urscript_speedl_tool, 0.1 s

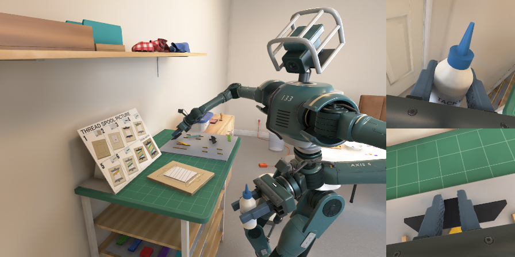R -120 487 1393, -67 70 25, 33 -2 94, 21. L 119 378 486, -90 38 -23, -25 0 97, 38. Base. Camera 550, 0 31 95, 100 0 0

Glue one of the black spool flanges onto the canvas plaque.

speedl(in_tool([-0.036, -0.150, -0.150, -0.10, 0.01, 0.09]), a=5) # right
rq_move(255) # right
speedl(in_tool([0.000, 0.000, 0.000, 0.00, 0.00, 0.00]), a=5) # left
rq_move(189) # left
set_base([0.000, 0.000, 0.00])
